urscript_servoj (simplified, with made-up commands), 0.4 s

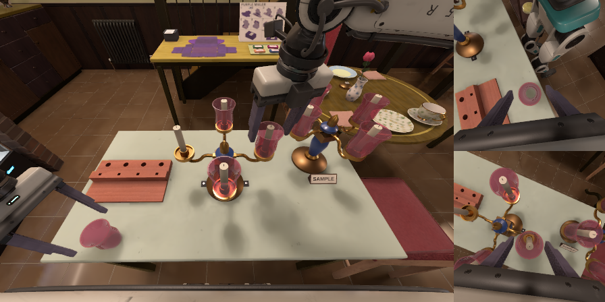R joints 112 34 -96 106 -77 86 56, 449 -107 266, 13 4 -99, 26 -96 0, 83. L joints 86 102 -96 128 -73 78 -82, 257 341 128, -9 -36 -93, -97 25 0, 88. Torso joints 348. Base. Head 0 50. Camera 147 0 553, 64 0 -77, 0 -100 0
right: servoj([1.9565, 0.5851, -1.6823, 1.8476, -1.3503, 1.5041, 0.9826])
right: rq_move(90)
left: servoj([1.4984, 1.7727, -1.6759, 2.2277, -1.2820, 1.3565, -1.4358])
left: rq_move(81)
set_torso([0.348])
set_base([0.000, 0.000, 0.0000])
set_head([0.0000, 0.8723])

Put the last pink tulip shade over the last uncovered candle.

right: servoj([1.9927, 0.5775, -1.6500, 1.8131, -1.3060, 1.5525, 0.9635])
left: servoj([1.4439, 1.7485, -1.7300, 2.2080, -1.3305, 1.2650, -1.4583])
set_base([0.000, 0.000, -0.0002])
